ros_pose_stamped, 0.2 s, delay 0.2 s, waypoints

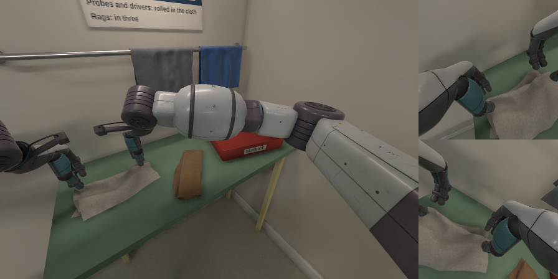R 763 93 75, -1 6 -100, 95 31 0, 30, tips 21 33 153, 30 83 154, 5 83 155. L 711 265 72, 5 -15 -99, -95 -30 -1, 29, tips 21 -33 153, 30 -83 154, 6 -83 154. Base. Head -17 33. Camera 266 -26 438, 80 -25 -54, -29 -96 0
right_pose: {position: {x: 0.7629, y: 0.0935, z: 0.0746}, orientation: {x: -0.589, y: -0.808, z: -0.018, w: 0.022}}
right_gripper: {position: 0.0297}
right_thumb: {thumb_x: 0.0213, thumb_y: 0.0329, thumb_z: 0.1531}
right_index: {index_x: 0.0299, index_y: 0.0832, index_z: 0.1543}
right_middle: {middle_x: 0.0053, middle_y: 0.0828, middle_z: 0.1546}
left_pose: {position: {x: 0.7110, y: 0.2653, z: 0.0721}, orientation: {x: 0.804, y: -0.590, z: 0.065, w: 0.044}}
left_gripper: {position: 0.0293}
left_thumb: {thumb_x: 0.0212, thumb_y: -0.0331, thumb_z: 0.1532}
left_index: {index_x: 0.0302, index_y: -0.0826, index_z: 0.1542}
left_middle: {middle_x: 0.0061, middle_y: -0.0830, middle_z: 0.1545}
base: {forward: 0.0000, left: 0.0000, turn_left: 0.000}
head: {pan: -0.297, tilt: 0.576}

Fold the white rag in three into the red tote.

right_pose: {position: {x: 0.7442, y: 0.0835, z: 0.0796}, orientation: {x: -0.555, y: -0.831, z: -0.043, w: 0.007}}
right_gripper: {position: 0.0301}
right_thumb: {thumb_x: 0.0212, thumb_y: 0.0331, thumb_z: 0.1535}
right_index: {index_x: 0.0299, index_y: 0.0834, index_z: 0.1549}
right_middle: {middle_x: 0.0053, middle_y: 0.0830, middle_z: 0.1547}
left_pose: {position: {x: 0.6765, y: 0.2550, z: 0.0821}, orientation: {x: 0.804, y: -0.590, z: 0.064, w: 0.044}}
left_gripper: {position: 0.0294}
left_thumb: {thumb_x: 0.0212, thumb_y: -0.0330, thumb_z: 0.1533}
left_index: {index_x: 0.0302, index_y: -0.0827, index_z: 0.1542}
left_middle: {middle_x: 0.0061, middle_y: -0.0831, middle_z: 0.1545}
base: {forward: 0.0000, left: 0.0001, turn_left: 0.000}
